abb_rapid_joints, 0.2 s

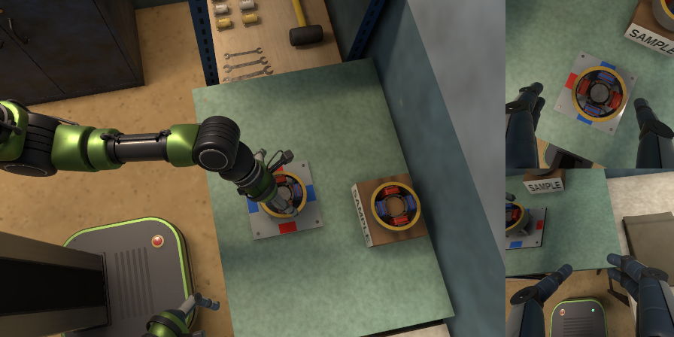R joints 5 -34 127 48 -66 60, 388 -165 131, 64 0 -77, 0 -100 0, 50, tips 0 -34 146, 12 33 147, -12 33 147. L joints -13 1 102 25 -65 110, 564 96 112, 37 13 -92, 33 -95 0, 126, tips 0 75 146, 12 -74 146, -12 -74 147. Torso joints 772. Base. Camera 468 -118 982, 6 28 -96, 98 -20 0
T_ROB_R: MoveAbsJ [5.0,-34.2,127.1,48.2,-66.2,60.3], vmax, fine, tool0;
T_ROB_R: g_MoveTo 49.9;
T_ROB_R: Set_thumb [0.0,-33.9,145.6];
T_ROB_R: Set_index [11.5,33.0,146.9];
T_ROB_R: Set_middle [-11.5,33.2,146.7];
T_ROB_L: MoveAbsJ [-13.1,0.9,101.6,25.0,-64.6,110.5], vmax, fine, tool0;
T_ROB_L: g_MoveTo 126.1;
T_ROB_L: Set_thumb [0.0,75.2,145.6];
T_ROB_L: Set_index [11.5,-74.3,146.5];
T_ROB_L: Set_middle [-11.5,-73.8,146.7];
Set_torso [772.5];
Set_base [0.0,0.0,0.0];

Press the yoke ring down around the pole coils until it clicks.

T_ROB_R: MoveAbsJ [4.9,-34.2,127.1,48.2,-66.2,60.4], vmax, fine, tool0;
T_ROB_R: g_MoveTo 50.6;
T_ROB_R: Set_thumb [0.0,-34.5,145.3];
T_ROB_R: Set_index [11.5,33.5,146.8];
T_ROB_R: Set_middle [-11.5,33.4,146.7];
T_ROB_L: MoveAbsJ [-7.2,-4.9,111.7,27.6,-71.1,107.2], vmax, fine, tool0;
T_ROB_L: Set_thumb [0.0,74.9,145.9];
T_ROB_L: Set_index [11.5,-73.8,146.6];
T_ROB_L: Set_middle [-11.5,-73.3,146.9];
Set_base [0.1,0.0,0.0];
